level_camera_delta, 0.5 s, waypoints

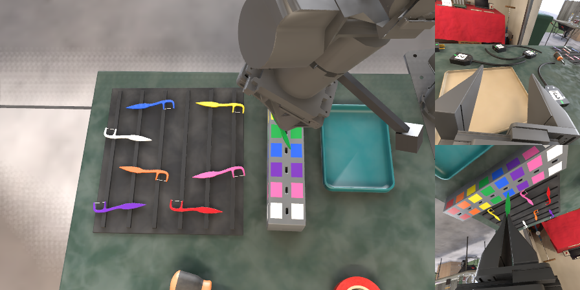R 60 479 220, -43 90 5, -33 -11 -94, 2. L 145 448 -393, -92 9 39, 39 3 92, 75. Camera 582, -5 93 37, 100 6 0

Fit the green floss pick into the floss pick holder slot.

R518501506533469553498 L500500500
